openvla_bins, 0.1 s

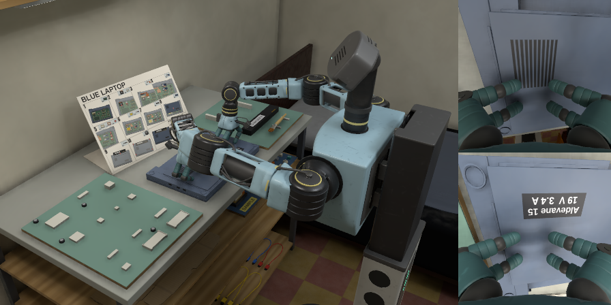R -8 -24 1716, -7 90 43, -52 34 -79, 34, tips 19 -25 110, 19 25 109, -19 25 109, -19 -25 110. L -129 83 1548, 8 77 63, 52 -57 63, 34, tips 19 25 110, 19 -25 109, -19 -24 109, -19 25 110. Base. Camera 1740, 0 -85 -53

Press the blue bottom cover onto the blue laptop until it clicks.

129 121 122 128 128 128 83 128 128 128 128 128 128 128 128 128 128 128 128 128 122 125 128 128 128 86 128 128 128 128 128 128 128 128 128 128 128 128 128 128 128
